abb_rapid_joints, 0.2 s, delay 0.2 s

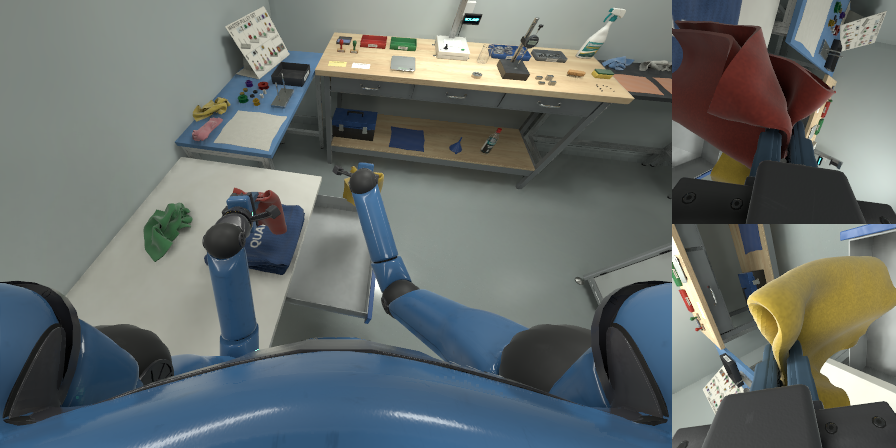R joints -18 22 95 -23 -71 117, 699 -106 1035, 77 -15 -63, -62 12 -78, 12. L joints 3 -6 143 0 -75 90, 518 241 1120, 88 5 -47, 47 3 88, 11. Torso joints 720. Base. Head 0 57. Camera 100 0 1632, 54 0 -84, 0 -100 0
T_ROB_R: MoveAbsJ [-17.5,22.1,95.4,-22.9,-71.4,116.5], vmax, fine, tool0;
T_ROB_R: g_MoveTo 11.9;
T_ROB_L: MoveAbsJ [3.2,-6.4,143.1,-0.2,-74.6,90.2], vmax, fine, tool0;
T_ROB_L: g_MoveTo 11.4;
Set_torso [719.6];
Set_base [0.0,0.0,0.0];
Set_head [0.0,57.3];

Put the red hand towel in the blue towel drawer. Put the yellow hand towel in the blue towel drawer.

T_ROB_R: MoveAbsJ [-15.5,25.3,80.4,-21.2,-63.6,118.6], vmax, fine, tool0;
T_ROB_R: g_MoveTo 7.3;
T_ROB_L: MoveAbsJ [3.3,-6.4,143.2,-0.1,-74.5,90.0], vmax, fine, tool0;
T_ROB_L: g_MoveTo 6.5;
Set_head [0.1,57.3];
